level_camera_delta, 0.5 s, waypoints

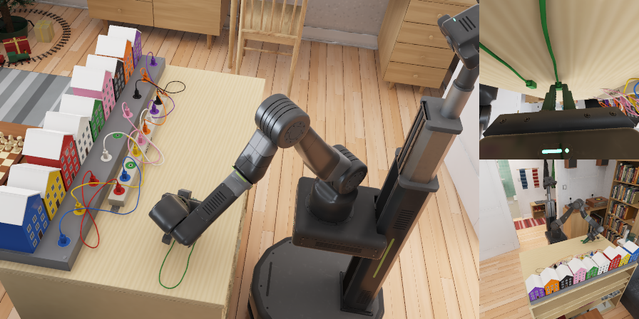R -67 1071 900, 20 65 73, -97 0 26, 12. Base. Camera 1962, 5 70 71, 100 -7 0

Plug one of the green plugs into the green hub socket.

R481441521434528528488 B500500500
